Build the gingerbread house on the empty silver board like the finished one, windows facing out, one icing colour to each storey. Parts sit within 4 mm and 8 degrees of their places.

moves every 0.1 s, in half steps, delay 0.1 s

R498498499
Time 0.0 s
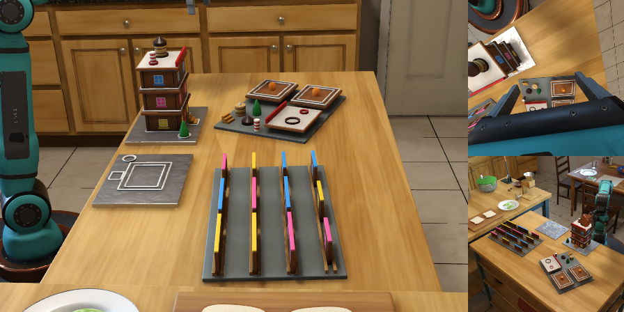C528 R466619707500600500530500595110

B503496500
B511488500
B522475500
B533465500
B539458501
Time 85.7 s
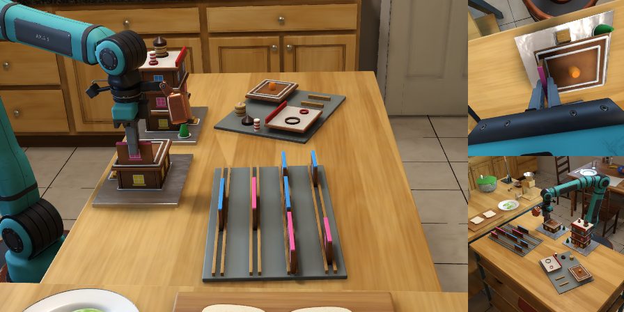C528 R435665565500600500507500600008

hold
R498498501500500500521
hold
hold
hold
hold
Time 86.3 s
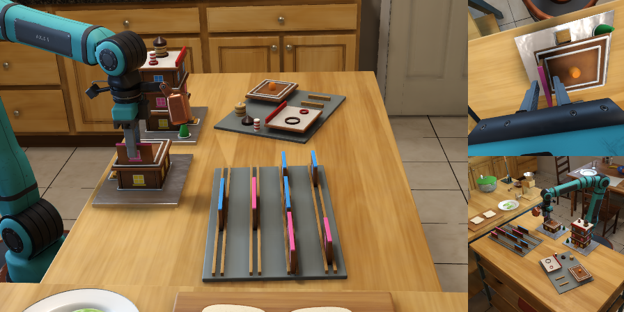C528 R435665565500600500507500600029

hold
R500480500
R502460499
R515430489500494500500
R535412477500488500500
R571418451500472500500
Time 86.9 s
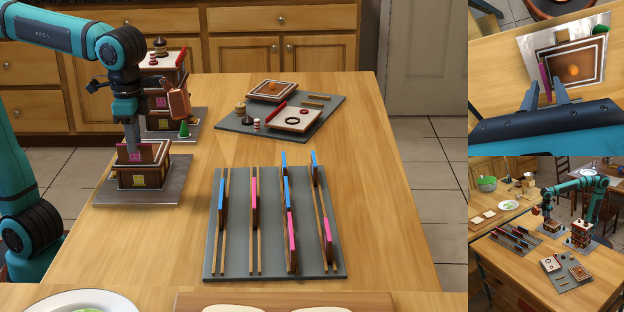C528 R436659564500600500506500600029

R602438429500458500500
R628472411500442500500
R639500401500432500500
R645518398500424500500
R645528398500422500500
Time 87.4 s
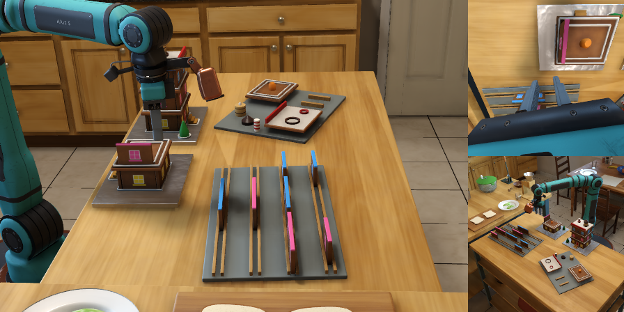C528 R456651550500600500475500597029

R645532398500420500500
R643534398500420500500
R645534400499420498500
R645534400499422498500
R645536400499422498500
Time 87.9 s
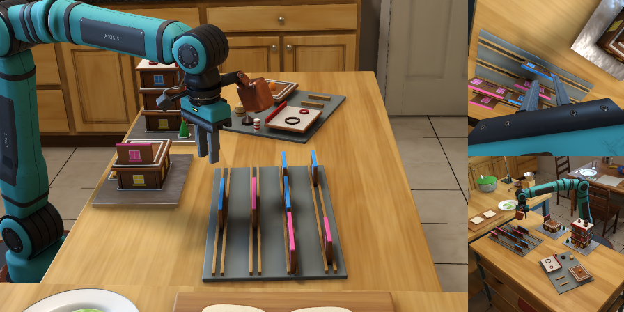C528 R485657531500600500430500571029

R643536400500422500500
R643538400500422500500
R643538400500422500500
R638538404499430498500
R630536411499440498500
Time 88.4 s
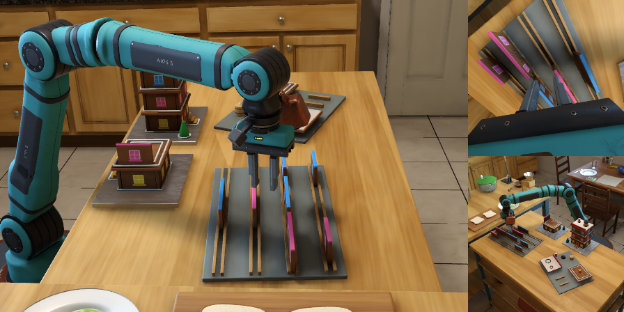C528 R513664512500600501404499527029

R614534422499458498500
R595530436498472501500
R573526451
R552520465
R530514481499498498500
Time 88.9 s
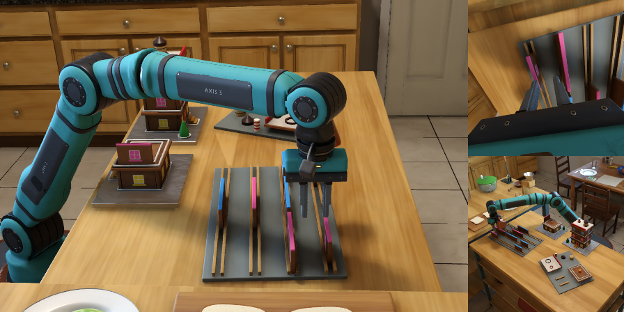C528 R533671498499600500400499502029

R514510492
hold
hold
hold
hold
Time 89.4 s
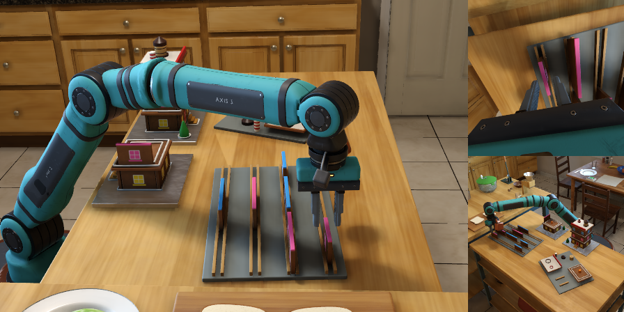C528 R536673496500600500400500502029

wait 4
R499496504
hold
hold
R499514504
R499530502
R501544502
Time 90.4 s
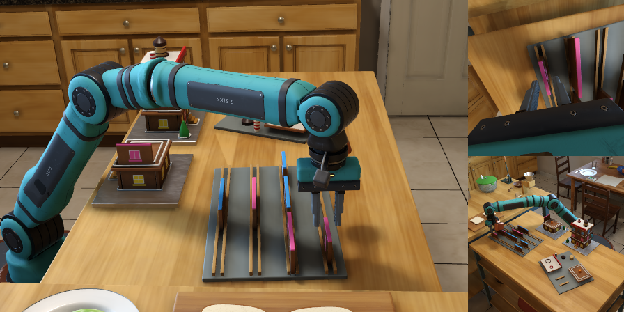C528 R536674497500600500400500502029

R501548502
R499538502
R499524504
R499510502
R499502502
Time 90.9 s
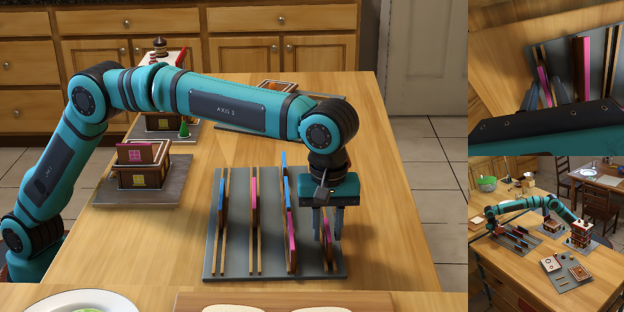C528 R536682497500600500400500502029

hold
hold
hold
R499496502500500500480
hold
